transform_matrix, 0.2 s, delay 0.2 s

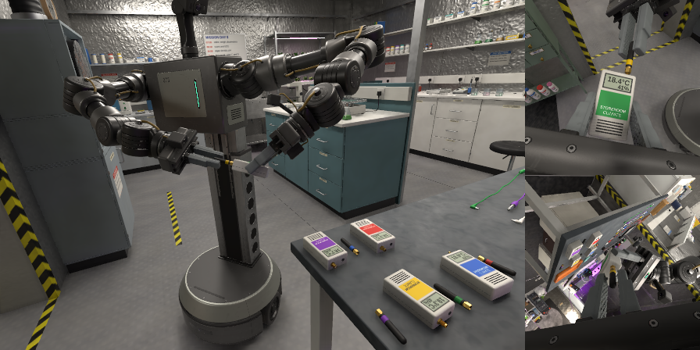R 431 364 1047, -25 93 -26, -88 -11 46, 16. L 417 455 1032, 47 -65 -59, -88 -33 -33, 44. Camera 897 736 1223, -82 -45 -35, -45 89 -7
right matrix: -0.405 -0.879 -0.251 0.431 -0.346 -0.107 0.932 0.364 -0.846 0.464 -0.261 1.047; gripper: 0.016
left matrix: -0.021 -0.883 0.469 0.417 -0.682 -0.330 -0.653 0.455 0.731 -0.333 -0.595 1.032; gripper: 0.044

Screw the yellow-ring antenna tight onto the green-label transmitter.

right matrix: 0.457 -0.853 -0.252 0.431 -0.124 -0.342 0.932 0.364 -0.881 -0.394 -0.262 1.048
left matrix: -0.021 -0.883 0.469 0.417 -0.681 -0.330 -0.653 0.455 0.732 -0.333 -0.594 1.033; gripper: 0.034
